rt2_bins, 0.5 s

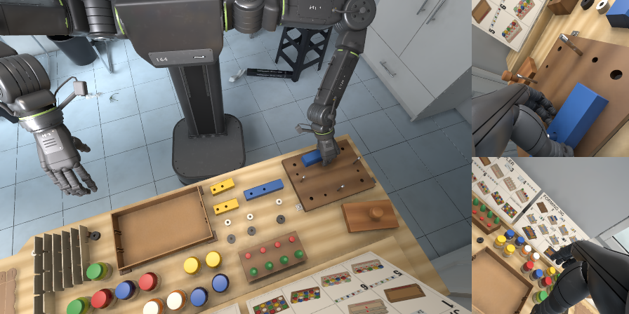R 521 -180 362, 0 0 -100, 97 26 0, 81, tips 13 -10 103, 18 89 104, 3 90 105, -11 90 102, -24 88 86. L 379 473 3, -14 21 -97, -98 -19 10, 37, tips 14 -2 104, 19 -59 104, 6 -44 107, -9 -36 47, -18 -35 43. Base. Camera 759 122 845, -44 3 -90, 8 100 -1

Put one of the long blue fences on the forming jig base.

0 128 128 128 128 128 128 0 128 128 128 128 128 128 128 128 128 128 128 128 128 128 128 126 125 129 129 129 128 185 127 127 128 128 128 128 128 128 128 128 128 128 128 128 128 128 128 128
